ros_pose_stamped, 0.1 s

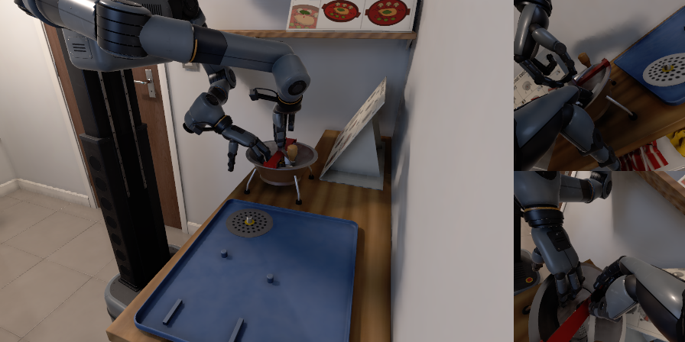R 530 94 152, -1 0 -100, -49 87 0, 25, tips 17 25 124, 25 66 125, 6 67 125, -13 40 66. L 443 58 57, 17 4 -99, -95 -26 -17, 96, tips 17 13 122, 29 -107 123, 6 -106 124, -18 -107 121. Base. Camera 901 -637 467, -47 76 -45, 85 52 -1
right_pose: {position: {x: 0.5299, y: 0.0940, z: 0.1520}, orientation: {x: 0.255, y: -0.967, z: 0.000, w: 0.003}}
right_gripper: {position: 0.0246}
right_thumb: {thumb_x: 0.0168, thumb_y: 0.0253, thumb_z: 0.1240}
right_index: {index_x: 0.0253, index_y: 0.0661, index_z: 0.1247}
right_middle: {middle_x: 0.0056, middle_y: 0.0667, middle_z: 0.1250}
right_ring: {ring_x: -0.0131, ring_y: 0.0402, ring_z: 0.0664}
left_pose: {position: {x: 0.4432, y: 0.0578, z: 0.0569}, orientation: {x: -0.792, y: 0.605, z: -0.056, w: 0.066}}
left_gripper: {position: 0.0960}
left_thumb: {thumb_x: 0.0169, thumb_y: 0.0130, thumb_z: 0.1218}
left_index: {index_x: 0.0292, index_y: -0.1075, index_z: 0.1227}
left_middle: {middle_x: 0.0056, middle_y: -0.1059, middle_z: 0.1240}
left_ring: {ring_x: -0.0180, ring_y: -0.1070, ring_z: 0.1210}
base: {forward: 0.0000, left: 0.0000, turn_left: 0.000}

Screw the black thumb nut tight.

right_pose: {position: {x: 0.5310, y: 0.0949, z: 0.1517}, orientation: {x: 0.292, y: -0.956, z: 0.001, w: 0.003}}
right_gripper: {position: 0.0094}
right_thumb: {thumb_x: 0.0183, thumb_y: 0.0410, thumb_z: 0.1194}
right_index: {index_x: 0.0253, index_y: 0.0613, index_z: 0.1231}
right_middle: {middle_x: 0.0056, middle_y: 0.0615, middle_z: 0.1219}
right_ring: {ring_x: -0.0131, ring_y: 0.0402, ring_z: 0.0639}
left_pose: {position: {x: 0.4411, y: 0.0587, z: 0.0494}, orientation: {x: -0.793, y: 0.606, z: -0.044, w: 0.053}}
left_gripper: {position: 0.0880}
left_thumb: {thumb_x: 0.0168, thumb_y: 0.0126, thumb_z: 0.1220}
left_index: {index_x: 0.0292, index_y: -0.1069, index_z: 0.1226}
left_middle: {middle_x: 0.0056, middle_y: -0.0962, middle_z: 0.1258}
base: {forward: 0.0001, left: 0.0000, turn_left: 0.000}
